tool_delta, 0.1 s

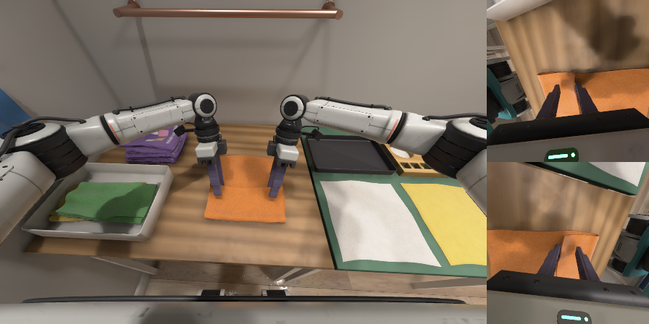R 95 466 277, -14 92 -37, -4 -38 -93, 40. L -80 466 284, 10 92 -38, 5 38 92, 40. Base. Head 0 50. Camera 1279, 0 77 64, 100 0 0

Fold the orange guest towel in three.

R501501499506500499500 L501499500493500501500 B500500500
